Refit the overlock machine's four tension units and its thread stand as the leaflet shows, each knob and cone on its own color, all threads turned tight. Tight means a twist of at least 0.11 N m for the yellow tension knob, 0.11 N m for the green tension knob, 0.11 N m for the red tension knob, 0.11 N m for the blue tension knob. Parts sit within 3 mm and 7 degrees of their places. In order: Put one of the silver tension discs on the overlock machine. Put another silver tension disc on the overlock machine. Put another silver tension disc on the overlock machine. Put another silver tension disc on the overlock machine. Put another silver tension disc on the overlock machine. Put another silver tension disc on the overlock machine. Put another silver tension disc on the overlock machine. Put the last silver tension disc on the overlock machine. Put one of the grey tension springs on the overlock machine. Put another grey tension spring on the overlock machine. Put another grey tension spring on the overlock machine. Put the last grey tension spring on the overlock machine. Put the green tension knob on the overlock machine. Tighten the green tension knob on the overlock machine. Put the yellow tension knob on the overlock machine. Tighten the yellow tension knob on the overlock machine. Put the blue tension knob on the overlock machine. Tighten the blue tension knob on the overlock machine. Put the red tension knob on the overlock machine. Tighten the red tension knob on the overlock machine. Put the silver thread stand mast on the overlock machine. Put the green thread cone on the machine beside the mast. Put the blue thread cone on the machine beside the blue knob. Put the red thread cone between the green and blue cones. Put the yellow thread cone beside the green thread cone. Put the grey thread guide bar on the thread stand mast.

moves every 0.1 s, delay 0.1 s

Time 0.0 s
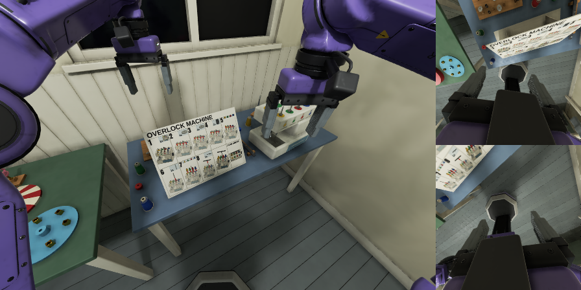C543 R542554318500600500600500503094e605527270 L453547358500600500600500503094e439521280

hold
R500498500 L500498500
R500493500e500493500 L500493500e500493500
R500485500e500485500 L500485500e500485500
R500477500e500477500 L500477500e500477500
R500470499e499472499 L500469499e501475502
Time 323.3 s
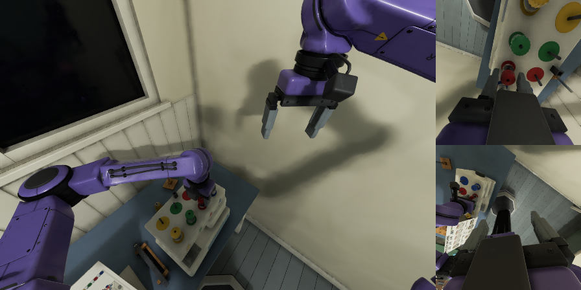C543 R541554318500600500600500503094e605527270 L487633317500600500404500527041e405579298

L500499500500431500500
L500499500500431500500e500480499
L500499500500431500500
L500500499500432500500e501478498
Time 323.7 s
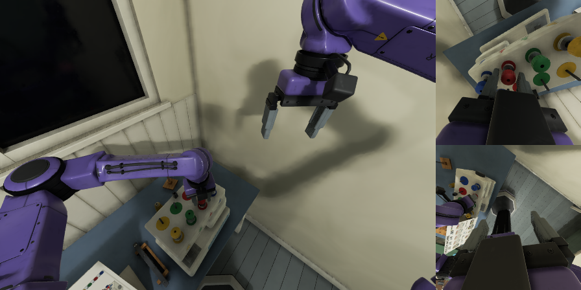C543 R541554318500600500600500503094e605527270 L486633317500600500413500450041e405571298

L500500499500432500500e502478498
L500500499500432500500
L500499500500431500500e505478498
L500500500500431500500
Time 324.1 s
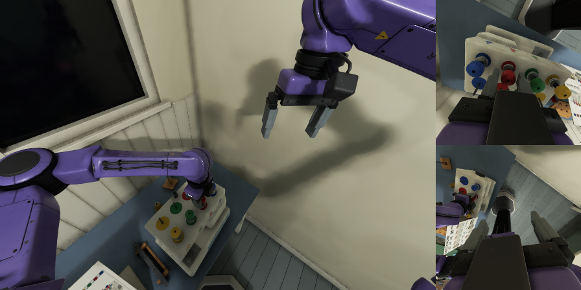C543 R541554318500600500600500503094e605527270 L487633316500600500474500404041e406563297

L500500500500431500500e505479497
L500500500500431500500
L500499500500431500500e507478496
L500499500500431500500
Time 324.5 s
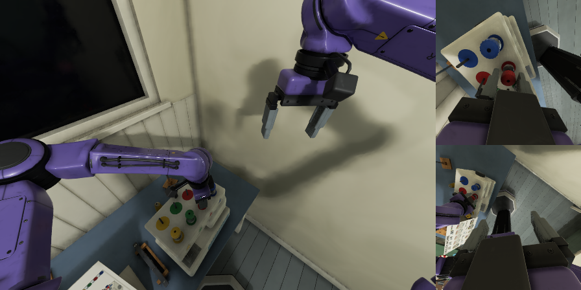C543 R541554318500600500600500503094e605527270 L487633316500600500551500414041e408555296

L500499500500432500500e508478495
L500500500500432500500
L500500500500432500500e511477494
L500500500500443500500
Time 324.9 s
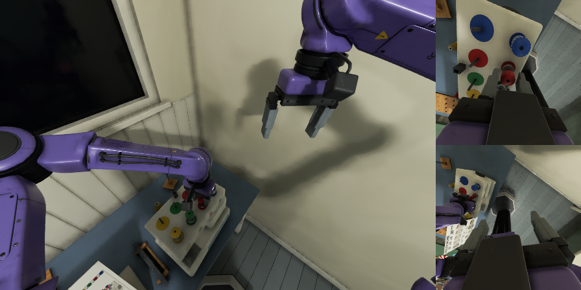C543 R541554318500600500600500503094e605527270 L487633317499600500597501475041e412547294

L500500500500464499500
hold
hold
L499500500500500500460
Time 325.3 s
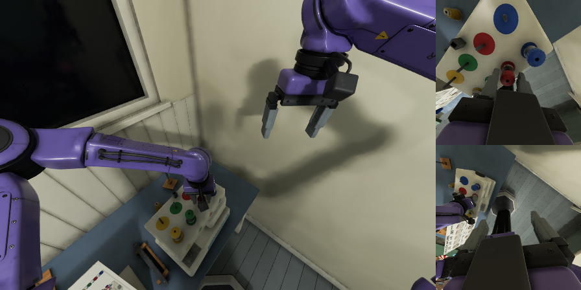C543 R541554318500600500600500503094e605527270 L487633317500600500600500507041e413544293

hold
hold
hold
L500500500500511500500
L500500500500532500500e494513504
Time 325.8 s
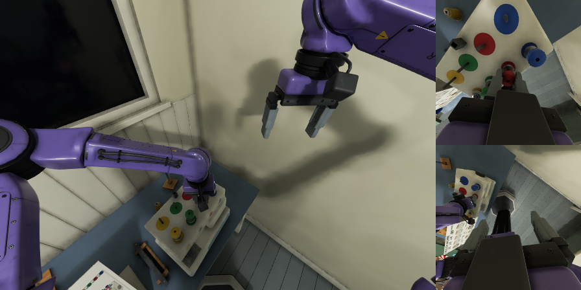C543 R541554318500600500600500503094e605527270 L486633317500600500600500506027e413544293

L500500500500551500500
L500500500500563500500e489525507
L500500500500566500500
L500500500500567500500e490526506
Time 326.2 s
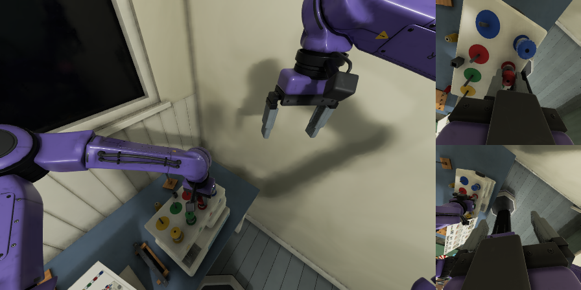C543 R541554318500600500600500503094e605527270 L487633316500600500588500452027e410551295

L499500500500567500500
L499500500500567500500e493526505
L499500500500566500500
L499500500500566500500e494525504
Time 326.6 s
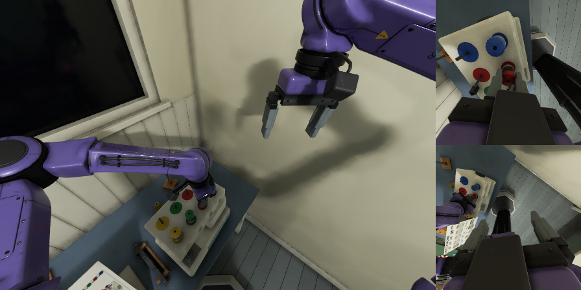C543 R541554318500600500600500503094e605527270 L486633316500600500530500405027e407559297

L499500501500564500500
L499500501500560500500e497522503
L499500501500553500500
L499500501500545500500
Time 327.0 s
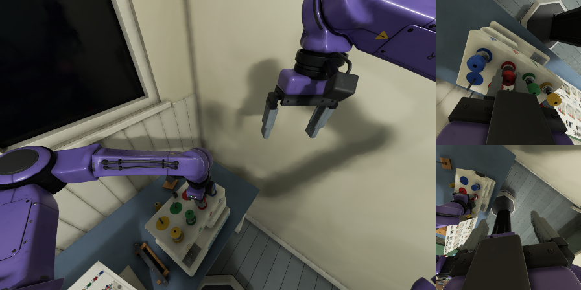C543 R541554318500600500600500503094e605527270 L487633316500600500459500409027e405566298

L499500501500536500500e498512501
L499500501500529500500
L499500501500521500500
hold
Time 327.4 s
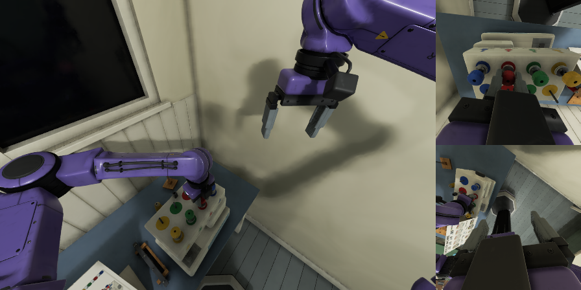C543 R541554318500600500600500503094e605527271 L486633316500600500426500433027e405570298

hold
hold
hold
L499500501501501500515
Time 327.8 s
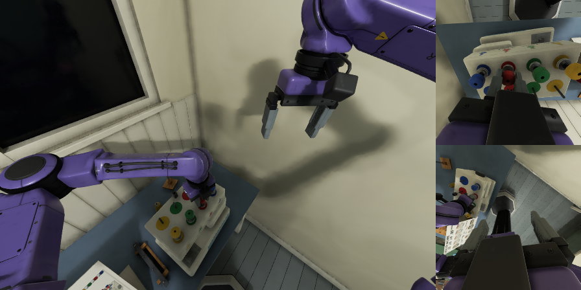C543 R541554318500600500600500503094e605527271 L486633316500600500422500438027e405570298

hold
hold
L500500500
L501493500
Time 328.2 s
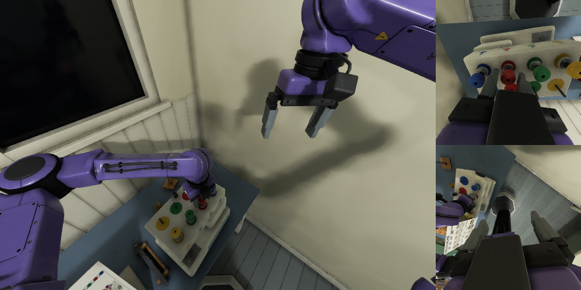C543 R541554318500600500600500503094e605527270 L486633316500600501421500439042e405570298

L501482500
L497475507500499500486
L491475518499497500500e496490496
L482483533499494500500e495496496
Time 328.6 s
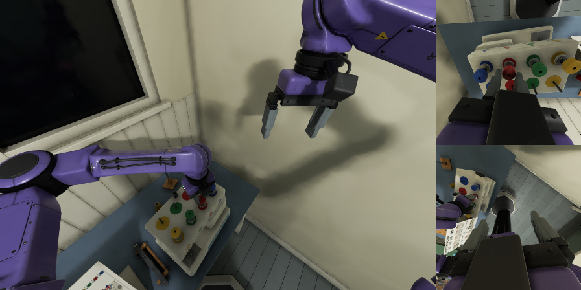C543 R541554318500600500600500503094e605527270 L485627319500600501422500438028e404566297

L475492547499491500500e494504497
L468500555500490500500e493507497
L464507557500489500500e492511497
L460512554501487500500e492512497
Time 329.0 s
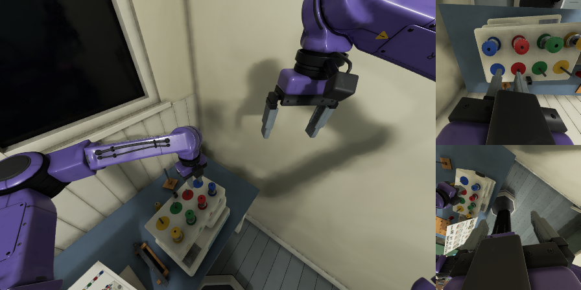C543 R541554318500600500600500503094e605527270 L476625335500600499429500430028e402568296

L458518551501486500500e491514496
L455523546501485500500e491515496
L453528543501485500500e493516497
L452531540501485501500e494516497
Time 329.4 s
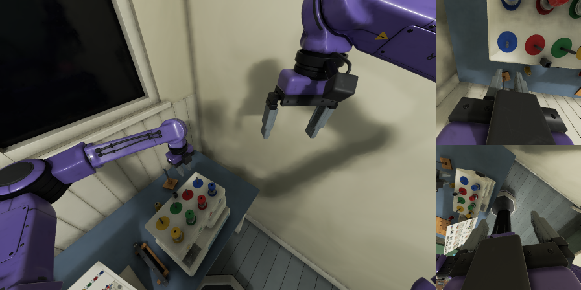C543 R541554318500600500600500503094e605527270 L462632351501600500441500419028e399573295

L452533538501485501500e496518499
L452533537501485500500
L452534537501485500500
L451535536501485500500
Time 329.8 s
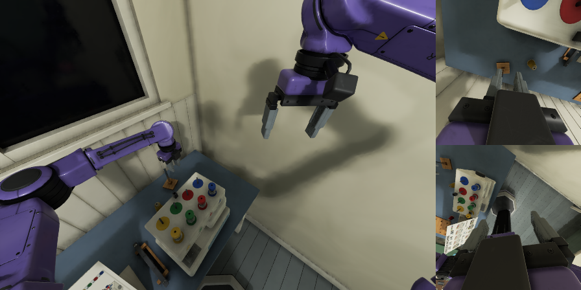C543 R541555318500600500600500503094e605527270 L446643363500600500456500410028e399579295

L451534536501485500500
L456532533501486500500e511518505
L464529526501488501500e513518507
L476522517501492501500
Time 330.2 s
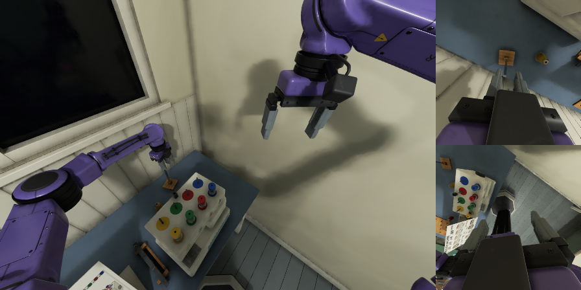C543 R541554318500600500600500503094e605527270 L431653374501600500471500404028e403584297

L488512509
L496505504
hold
hold
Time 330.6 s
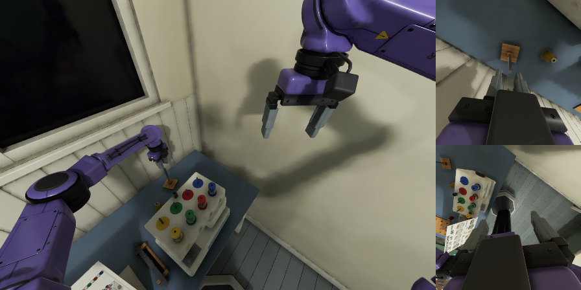C543 R541554318500600500600500503094e605527270 L428656377500600500474500403028e404586298

hold
hold
Le502490503
L501499500e503481503
L501499500e505472504
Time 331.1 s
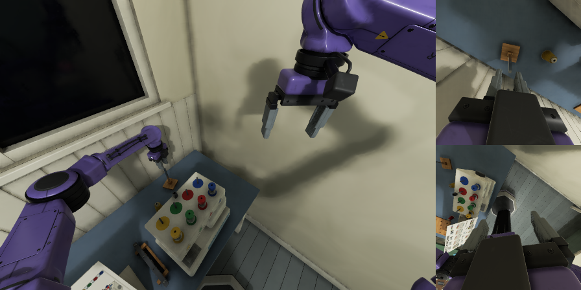C543 R541554318500600500600500503094e605527270 L428657377500600500474500403028e405583298

Re500500499 Le508471505
Le511471505
Le515472507
Le516473505
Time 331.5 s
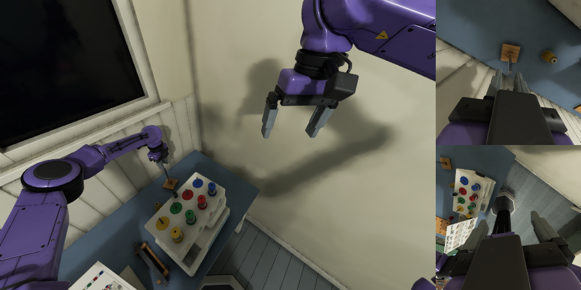C543 R541554318500600500600500503094e605527270 L428657377500600501474500403028e408574300

Le518476506
Le519478505
Le523478505
Le524480505
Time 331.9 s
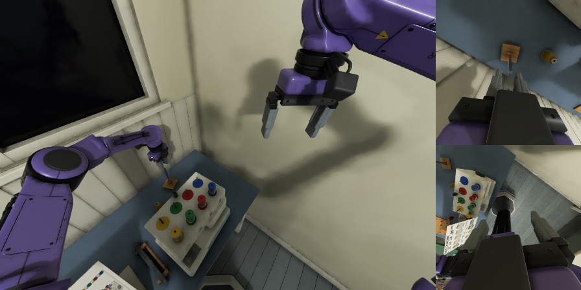C543 R541554318500600500600500503094e605527270 L428656377500600500474500403028e414566302

Le526482505
Le527485505
Le529487505
Le525491504
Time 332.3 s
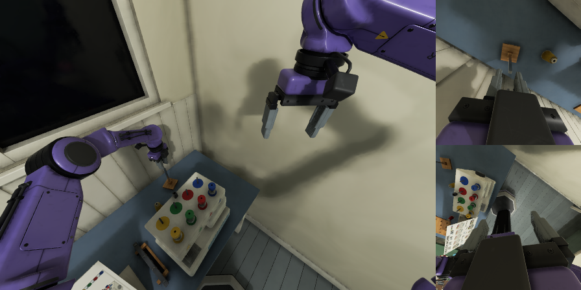C543 R541554318500600500600500503094e605527270 L428657377500600500474500403028e423561303

hold
hold
hold
hold
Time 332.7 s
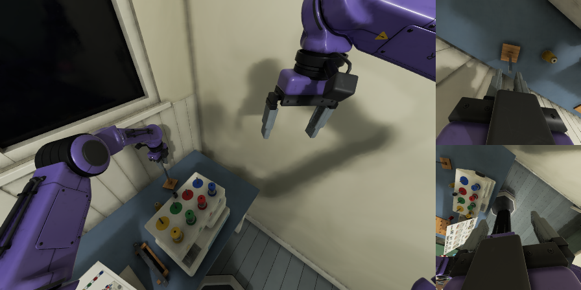C543 R541554318500600500600500503094e605527270 L428656377500600501474500403028e427559304

L499509498
L498518496499499499500
L498524495
L499522497
L500518499
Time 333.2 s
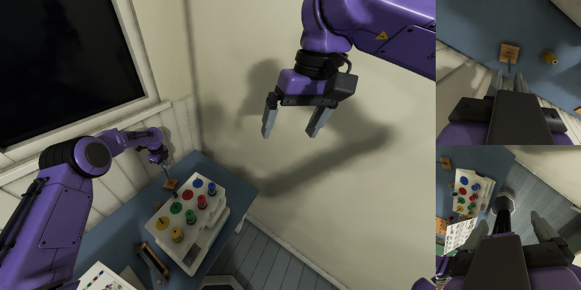C543 R541554318500600500600500503094e605527270 L427662376501600500475500403028e426563305

L500513500
L500508500
hold
hold
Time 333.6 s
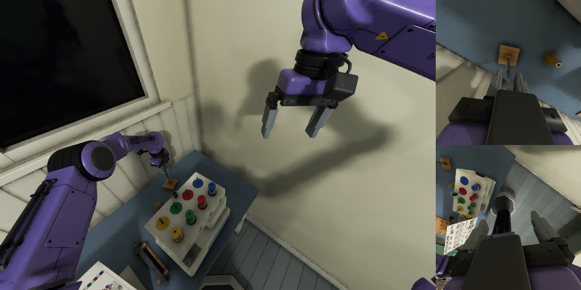C543 R541554318500600500600500503094e605527270 L427666376501600500475500403028e426566305

L500500500500500500472
hold
hold
hold
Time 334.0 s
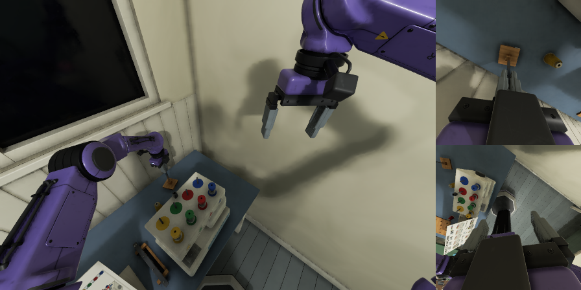C543 R541554318500600500600500503094e605527270 L428666376501600500475500403007e427566305

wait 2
L500491500
L500482500
L500473500
L501468498500501500500
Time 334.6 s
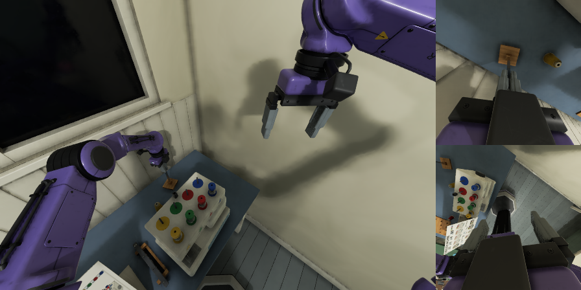C543 R541554318500600500600500503094e605527270 L428663376501600500475500403007e426562304

L504461492
L508454485500503500500
L513450475500504500500
L518448467500506500500
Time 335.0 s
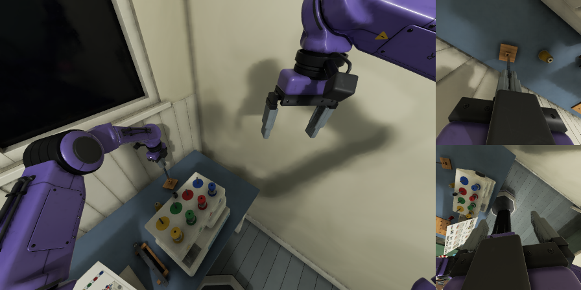C543 R541554318500600500600500503094e605527270 L429650373501600500473501404007e426549300

L521449461499507500500
L523449459499508500500
L523451458499508500500e505452463
L523451458499508500500
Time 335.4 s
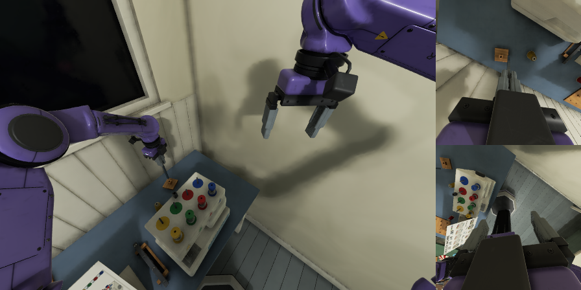C543 R541554318500600500600500503094e605527270 L436633361501600501466501406007e426531289

L524452458499508500500
L524451457499509500500
L525452457499509500500
L525454456498509500500
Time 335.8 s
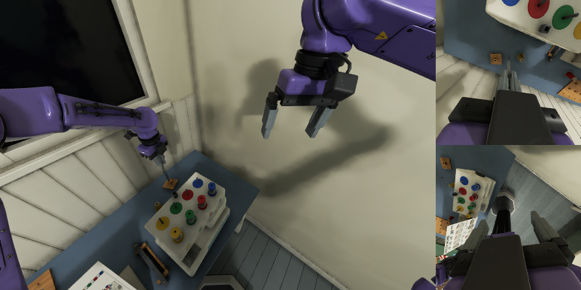C543 R541554318500600500600500503094e605527270 L444617347500600501457501410007e427518274

L527458454498509500500
L529464454499509500500
L528476458499507500500
L524488466499506500500
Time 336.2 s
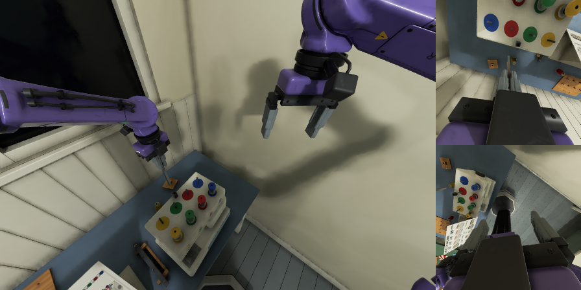C543 R541554318500600500600500503094e605527270 L453604332500600501448501415007e428511260

L515496479
L508500490
hold
hold
